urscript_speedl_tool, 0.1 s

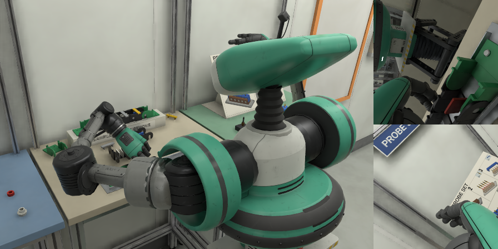R 185 264 1191, -92 9 39, 40 5 92, 96, tips 15 -12 123, 21 106 124, 4 106 125, -13 107 122, -28 104 102. L -122 646 964, 45 84 31, -57 0 82, 48, tips 14 -15 124, 23 -78 126, 6 -78 125, -10 -43 56, -22 -41 51. Base. Camera 1562, 2 45 89, 100 -4 0

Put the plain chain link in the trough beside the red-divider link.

speedl(in_tool([0.000, 0.000, 0.000, 0.00, 0.00, 0.00]), a=5) # right
rq_move(0) # right
set_thumb([0.000, 0.000, 0.000]) # right
set_index([0.000, 0.000, 0.000]) # right
set_middle([0.000, 0.000, 0.000]) # right
set_ring([0.000, 0.000, 0.000]) # right
set_little([0.000, 0.000, 0.000]) # right
speedl(in_tool([-0.010, 0.000, -0.017, 0.00, 0.00, 0.00]), a=5) # left
rq_move(167) # left
set_thumb([0.000, 0.000, 0.000]) # left
set_index([0.000, 0.000, 0.000]) # left
set_middle([0.000, 0.000, 0.000]) # left
set_ring([0.000, 0.000, 0.000]) # left
set_little([0.000, 0.000, 0.000]) # left
set_base([0.000, 0.000, 0.00])
